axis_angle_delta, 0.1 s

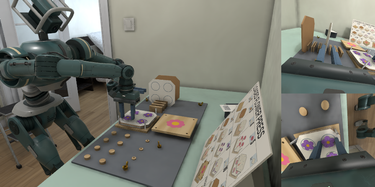R 518 -46 813, 0 0 -100, -100 0 0, 43. L 478 217 843, 100 -1 0, -1 -100 1, 19. Base. Camera 959 -818 1232, -41 85 -33, 91 42 -4

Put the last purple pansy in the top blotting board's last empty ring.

right rotation: -0.04 -0.96 -0.28 0.1; gripper: 4.1
left position: 0.1 0.0 0.0
base: 0.0 0.0 0.0
